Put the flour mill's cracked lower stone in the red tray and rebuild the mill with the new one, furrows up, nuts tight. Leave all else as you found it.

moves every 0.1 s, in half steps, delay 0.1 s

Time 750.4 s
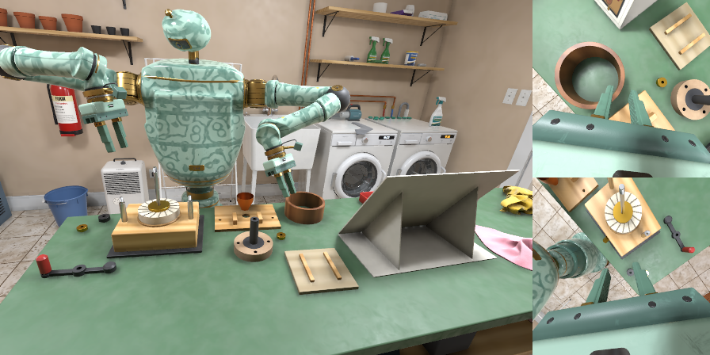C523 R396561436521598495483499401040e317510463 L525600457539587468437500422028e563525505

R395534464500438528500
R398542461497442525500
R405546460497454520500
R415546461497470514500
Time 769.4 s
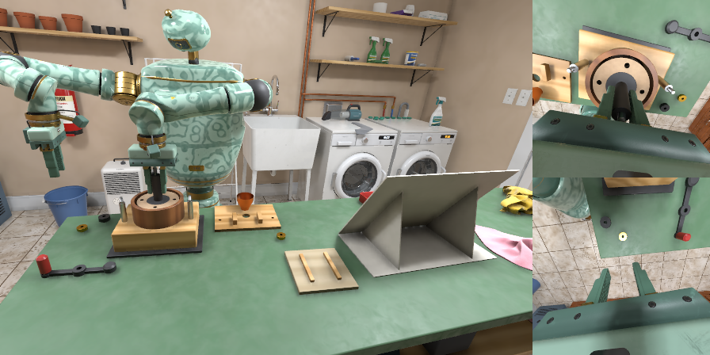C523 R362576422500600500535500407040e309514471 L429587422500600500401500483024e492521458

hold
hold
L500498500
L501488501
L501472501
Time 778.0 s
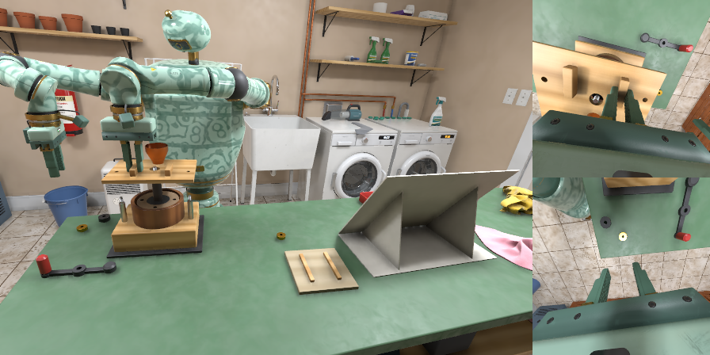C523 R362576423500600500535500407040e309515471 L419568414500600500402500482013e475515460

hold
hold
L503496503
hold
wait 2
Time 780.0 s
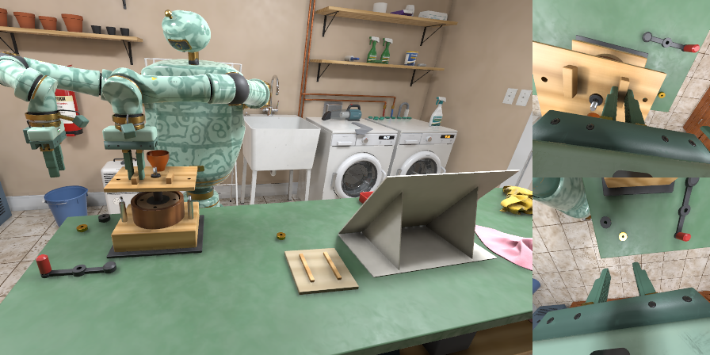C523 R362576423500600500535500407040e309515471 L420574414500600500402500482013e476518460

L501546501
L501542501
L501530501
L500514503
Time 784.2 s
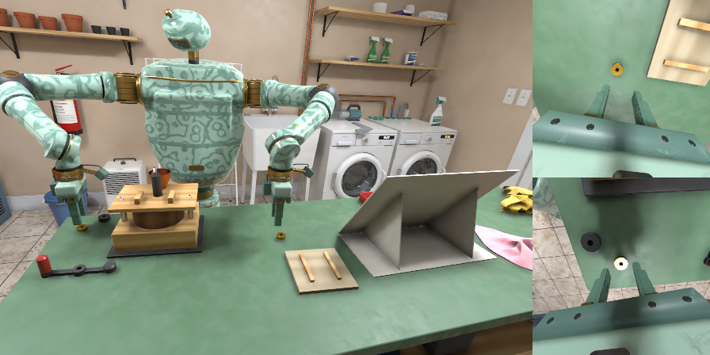C523 R370612422500600500535500406040e316527460 L514606424500600500513500401040e548524482

L510528510501500499500
L501512504
hold
hold
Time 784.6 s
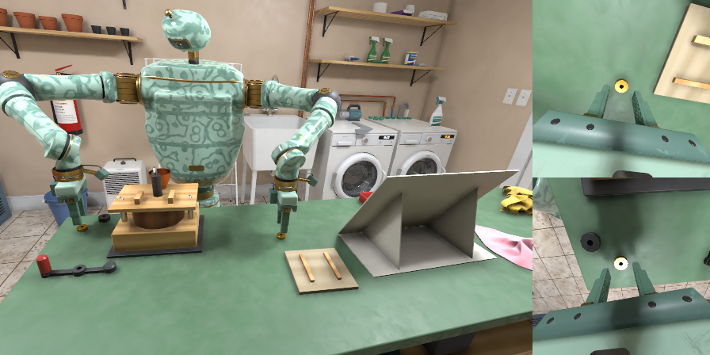C523 R370612422500600500535500406040e316527460 L517613427500600500514500401040e550527484

hold
L500500500
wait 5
R500510500 L499508499
R501522501 L499520499
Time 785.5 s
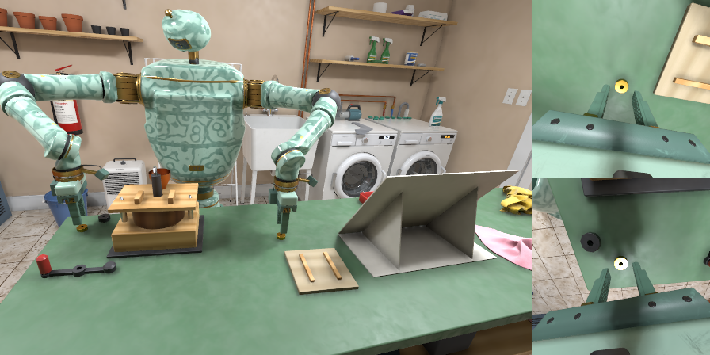C523 R370612422500600500535500406040e316527460 L517613427500600500514500401040e550527484

R501534501 L500534500
R500540500 L500540500
R500530503 L500530500
R499514501 L500514500
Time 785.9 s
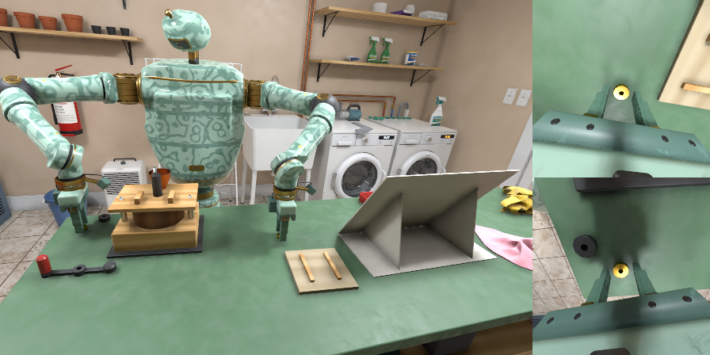C523 R370620422500600500535500406040e318530459 L517620426500600500514500401040e549531482

R499504501500500500500
R500500500
hold
R500498500500500500460 L500498500500500500460
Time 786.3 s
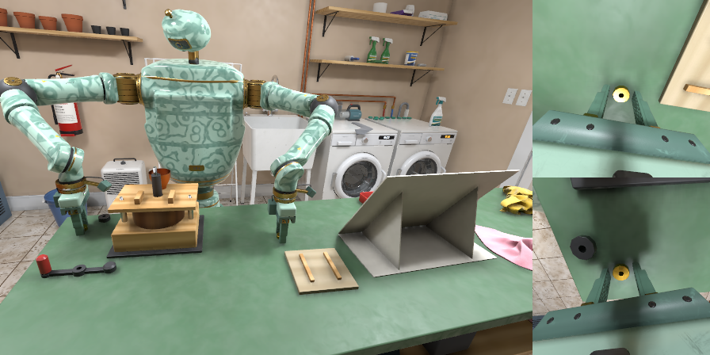C523 R370621422500600500535500406040e318531459 L517621426500600500514500401040e548532482

hold
hold
hold
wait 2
R500486500 L499486501
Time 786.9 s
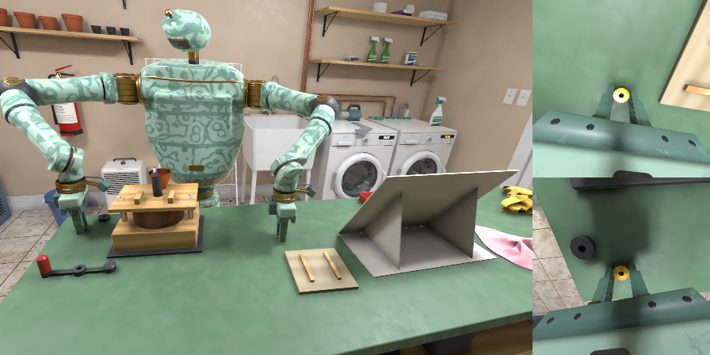C523 R370621422500600500535500406027e318531459 L517621426500600500514500401026e548532482

R503468500500498500500 L496468501499498501500
R510444498500490500500 L480444497499492501500
R518426498500478500500 L460426498500482500500
R531420494500456500500e511456491 L439420496501460499500
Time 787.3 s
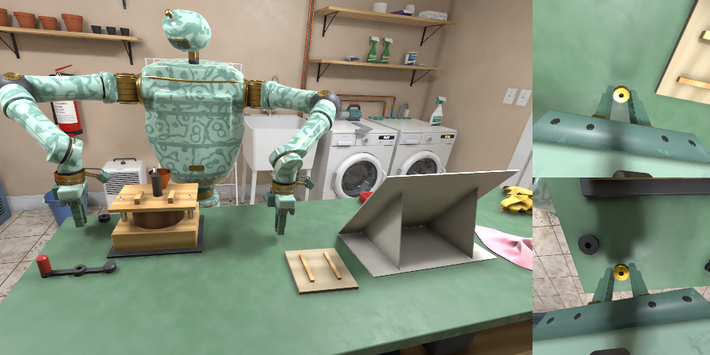C523 R372613422500600500540500408027e317528459 L514613426500600499518499402026e549529483

R541422490500436500500e522452483 L426424495501440501500e464440471
R548428488501426501500e534454477 L419430494501430501500e456438468
R554432488501424501500 L418434495501426501500e449436469
R556434488500424500500 L415438495500424500500
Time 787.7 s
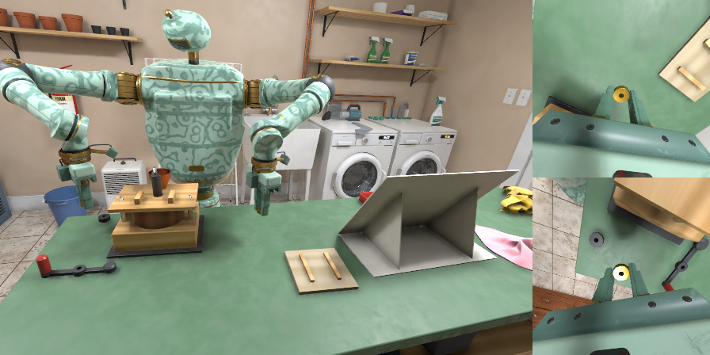C523 R381597419500600500577500436027e321519456 L499598425500600500558500418026e543516478

R559436488500424500500 L414440494500422500500
R562438485500424500500 L412444492501422501500
R563440484500426500500 L414446494500422503500e438460478
R566444484500434500500 L411448494499424501500e438462484
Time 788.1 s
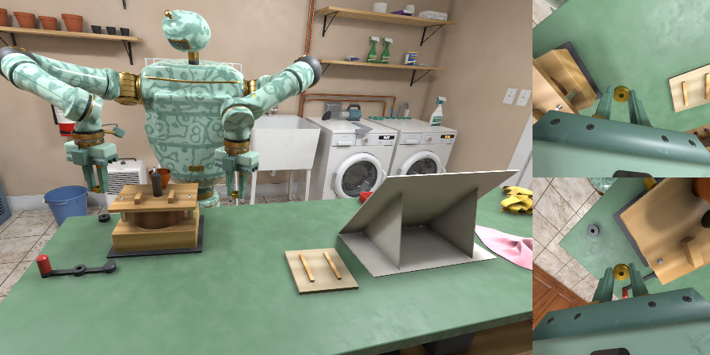C523 R394583416500600500599500487027e331510451 L481586423501600500593500462026e529504472

R568450485500446500500 L408450494499426501500e435474481
R559470488500468500500 L402456494500436500500e428482479
R542490491500488500500 L404464492501450501500e431494479
R523502494 L421486495500472503500e445508479
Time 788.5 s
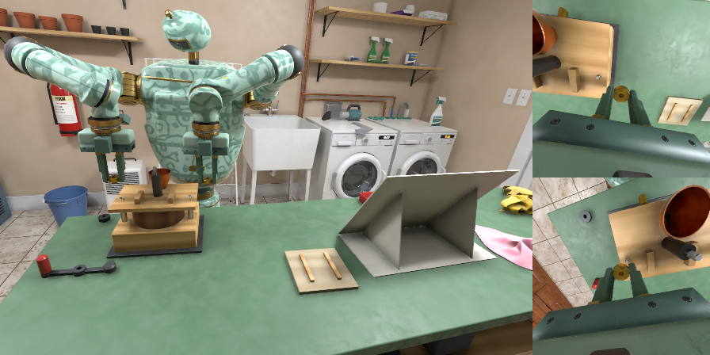C523 R407575413499600500598501519027e343504447 L461576422501600500599499511026e515498468

L445508499499490501500
R501502501 L473512499
L492506500
hold
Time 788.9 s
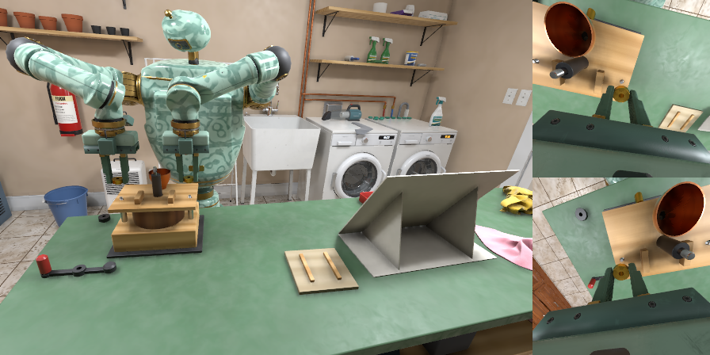C523 R408576413500600500598500519027e346505445 L451576421500600500598500520026e505499465

hold
hold
hold
hold
R501512501 L500514500
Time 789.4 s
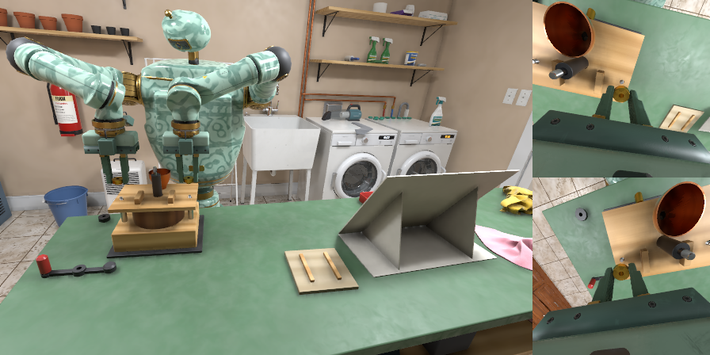C523 R408576413500600500598500519027e346505445 L451577421500600500598500520026e506500465

R501526501501500499500 L500530500
R501540501 L500542500
R500544500 L500544500
R500534503 L500534503
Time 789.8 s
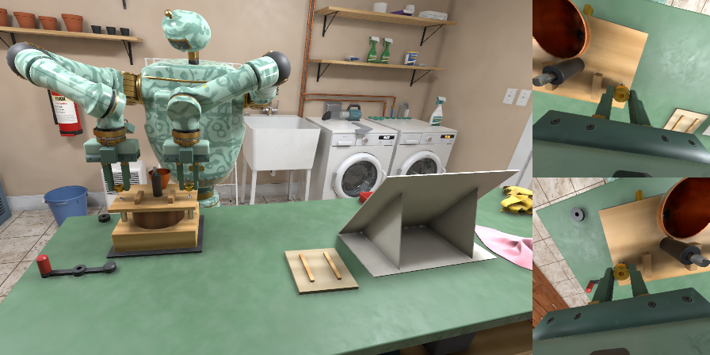C523 R409582413500600501598500519027e346508444 L451583421500600500598500520026e505503463

R500516503 L500516503
R500504503 L500504503
hold
hold
R501500501500518500500 L500504503500518500500
